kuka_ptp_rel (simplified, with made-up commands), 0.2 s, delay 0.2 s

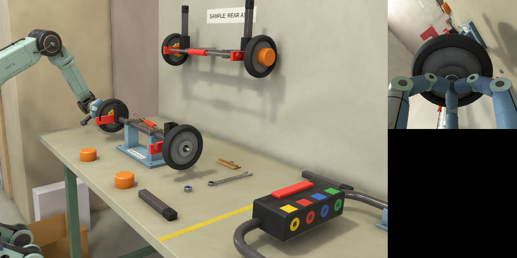R joints -18 45 94 -76 102 39, 472 -81 100, 0 -100 0, 92 0 -40, 7, tips 0 -13 133, 9 7 133, -10 5 133. Torso joints 157. Base. Camera -106 -1440 422, 58 78 -25, 81 -59 2

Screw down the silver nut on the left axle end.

PTP_REL {A1 0.00, A2 -0.19, A3 0.12, A4 0.07, A5 -0.16, A6 1.75}
GRIP(9.4)
SET_thumb({thumb_x 0.0, thumb_y -7.0, thumb_z 3.0})
SET_index({index_x 7.5, index_y 6.5, index_z 4.5})
SET_middle({middle_x -8.0, middle_y 3.5, middle_z 4.5})
